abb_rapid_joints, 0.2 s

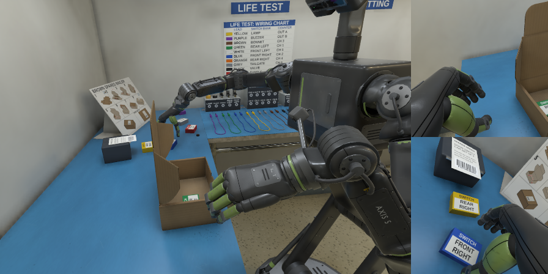R joints 55 76 -60 99 52 -63 55, 504 -473 963, 0 0 -100, 89 -45 0, 77, tips 15 0 125, 21 93 126, 4 93 126, -12 92 122, -28 94 107. L joints 21 31 10 126 54 -87 28, 472 229 1077, 22 -50 -84, -97 1 -26, 30, tips 15 -24 124, 21 -70 126, 4 -69 125, -13 -69 121, -27 -72 109. Torso joints 463. Base. Camera 604 586 1365, -24 -90 -38, -96 27 -4
T_ROB_R: MoveAbsJ [55.2,76.3,-60.1,98.7,52.0,-63.3,54.9], vmax, fine, tool0;
T_ROB_R: g_MoveTo 77.2;
T_ROB_R: Set_thumb [15.0,0.5,125.0];
T_ROB_R: Set_index [20.6,92.8,125.8];
T_ROB_R: Set_middle [4.0,92.6,125.6];
T_ROB_R: Set_ring [-12.1,92.3,121.8];
T_ROB_R: Set_little [-27.7,93.8,107.5];
T_ROB_L: MoveAbsJ [20.8,30.6,10.0,125.8,54.4,-86.5,28.4], vmax, fine, tool0;
T_ROB_L: g_MoveTo 30.2;
T_ROB_L: Set_thumb [14.6,-24.2,124.1];
T_ROB_L: Set_index [21.2,-69.6,125.7];
T_ROB_L: Set_middle [3.7,-69.3,124.8];
T_ROB_L: Set_ring [-12.6,-69.2,121.0];
T_ROB_L: Set_little [-27.3,-71.8,109.2];
Set_torso [463.2];
Set_base [0.0,0.0,0.0];

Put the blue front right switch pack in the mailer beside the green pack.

T_ROB_R: MoveAbsJ [53.4,74.9,-60.9,98.7,49.4,-62.2,57.5], vmax, fine, tool0;
T_ROB_R: g_MoveTo 58.8;
T_ROB_R: Set_thumb [15.0,9.5,125.0];
T_ROB_R: Set_index [20.6,82.8,125.8];
T_ROB_R: Set_middle [4.0,80.6,125.6];
T_ROB_R: Set_ring [-12.1,81.3,121.8];
T_ROB_R: Set_little [-27.7,83.8,109.5];
T_ROB_L: g_MoveTo 30.5;
T_ROB_L: Set_thumb [14.7,-24.1,124.1];
T_ROB_L: Set_index [21.2,-69.0,126.0];
T_ROB_L: Set_middle [3.7,-68.8,125.0];
T_ROB_L: Set_ring [-12.6,-69.0,121.0];
T_ROB_L: Set_little [-27.3,-71.7,109.2];
